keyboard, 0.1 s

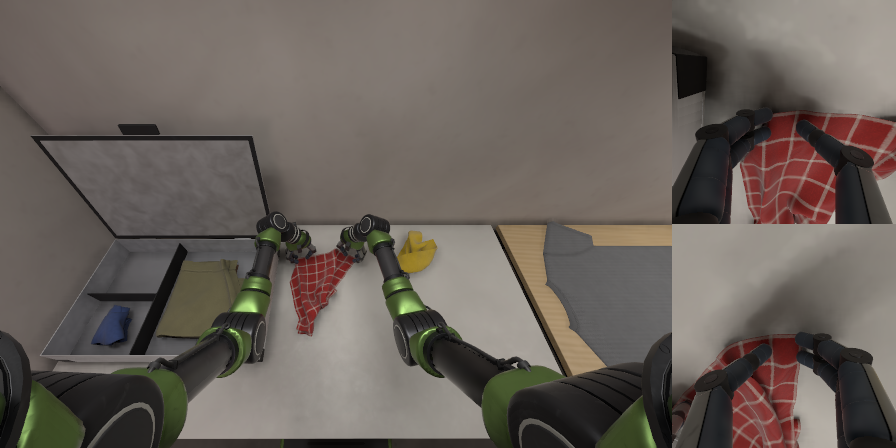R 59 858 512, 0 100 0, 89 0 -45, 26, tips 0 -22 146, 12 20 146, -12 21 146. L -133 857 502, 0 100 0, 98 0 21, 26, tips 0 22 146, 12 -21 147, -12 -21 147. Base. Head 0 52. Camera 882, 0 79 61, 100 0 0

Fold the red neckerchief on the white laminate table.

-
